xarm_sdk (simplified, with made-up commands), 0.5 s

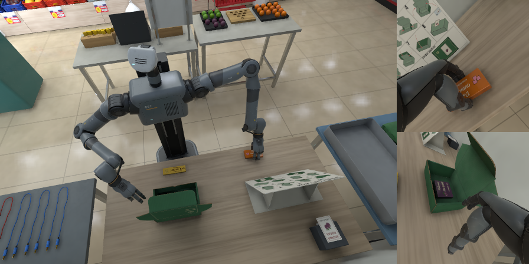R 458 -256 936, 0 0 -100, 78 63 0, 96, tips 16 -13 122, 29 106 124, 6 107 125, -13 40 67. L 359 513 798, 0 0 -100, -98 17 0, 53, tips 17 -12 123, 27 -81 125, 6 -82 124, -13 -40 61. Base. Camera 846 36 1975, -54 12 -83, 26 96 -4
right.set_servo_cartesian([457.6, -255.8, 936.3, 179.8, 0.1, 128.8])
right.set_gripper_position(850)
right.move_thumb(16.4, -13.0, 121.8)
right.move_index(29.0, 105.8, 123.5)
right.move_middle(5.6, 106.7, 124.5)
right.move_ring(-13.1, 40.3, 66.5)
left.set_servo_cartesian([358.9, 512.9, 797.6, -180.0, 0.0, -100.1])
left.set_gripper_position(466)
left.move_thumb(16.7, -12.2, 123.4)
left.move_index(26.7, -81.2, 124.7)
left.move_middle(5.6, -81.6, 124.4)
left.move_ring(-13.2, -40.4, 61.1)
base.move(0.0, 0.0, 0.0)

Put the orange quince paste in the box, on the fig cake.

right.move_thumb(16.5, -13.1, 121.9)
right.move_index(29.2, 106.2, 123.0)
right.move_middle(5.6, 107.0, 124.4)
right.move_ring(-13.3, 40.3, 66.6)
left.set_servo_cartesian([359.2, 513.0, 813.3, -179.9, 0.1, -100.1])
left.set_gripper_position(335)
left.move_thumb(17.9, -31.5, 120.5)
left.move_index(25.7, -71.3, 123.8)
left.move_middle(5.6, -72.7, 122.5)
left.move_ring(-13.3, -41.4, 57.1)
base.move(0.2, 0.0, 0.0)
